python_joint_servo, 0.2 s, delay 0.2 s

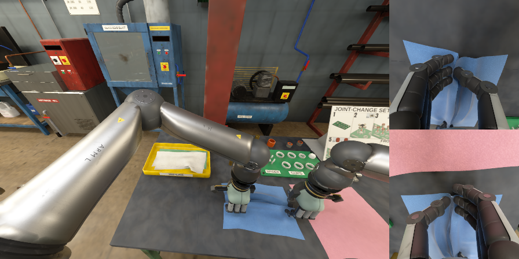R joints 120 70 -129 128 -76 1 -37, 389 -354 6, 0 0 -100, -100 -3 0, 4, tips 0 -15 144, 23 6 147, 0 6 146, -23 7 146. L joints 104 -9 -106 98 -70 10 20, 388 -122 7, 1 -1 -100, 100 4 1, 0, tips 0 8 143, 23 -10 147, 0 -10 146, -23 -9 147. Torso joints 652. Base. Head 6 37. Camera 139 6 560, 79 8 -61, 10 -100 0
right.servo_j([2.090, 1.227, -2.252, 2.238, -1.318, 0.012, -0.649])
right.gripper.move(0.004)
right.move_thumb(0.000, -0.015, 0.144)
right.move_index(0.023, 0.006, 0.147)
right.move_middle(0.000, 0.006, 0.146)
right.move_ring(-0.023, 0.007, 0.146)
left.servo_j([1.810, -0.156, -1.854, 1.719, -1.215, 0.169, 0.343])
left.gripper.move(0.000)
left.move_thumb(0.000, 0.008, 0.143)
left.move_index(0.023, -0.010, 0.147)
left.move_middle(0.000, -0.010, 0.146)
left.move_ring(-0.023, -0.009, 0.147)
torso.move(0.652)
base.move(0.000, 0.000, 0.000)
head.move(0.098, 0.650)

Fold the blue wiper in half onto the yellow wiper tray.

right.servo_j([2.088, 1.226, -2.253, 2.235, -1.315, 0.011, -0.650])
right.gripper.move(0.000)
right.move_thumb(0.000, -0.001, 0.140)
right.move_index(0.023, 0.008, 0.147)
right.move_middle(0.000, 0.002, 0.143)
right.move_ring(-0.023, 0.008, 0.146)
left.servo_j([1.808, -0.155, -1.856, 1.718, -1.213, 0.166, 0.340])
left.move_thumb(0.000, 0.001, 0.140)
left.move_index(0.023, -0.008, 0.146)
left.move_middle(0.000, -0.002, 0.143)
left.move_ring(-0.023, -0.008, 0.146)
